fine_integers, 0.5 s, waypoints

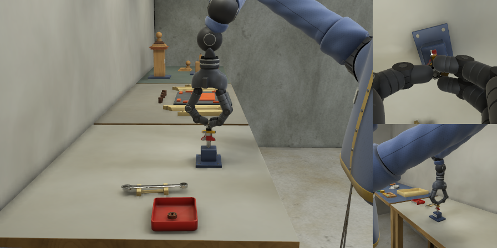R 580 -80 121, 0 0 -100, -98 18 0, 2, tips 0 -14 158, 15 7 158, -15 14 161. Base. Camera 447 1229 440, 15 -96 -23, -99 -15 -1
57967,-7956,12140,20062,-24148,28,174,0,-1364,15823,1517,686,15838,-1517,1433,16107,0,0,0

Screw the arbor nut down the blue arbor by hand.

57424,-7597,12105,6669,-30669,24,0,0,-1061,15619,1517,671,15844,-1517,674,15717,2,9,2
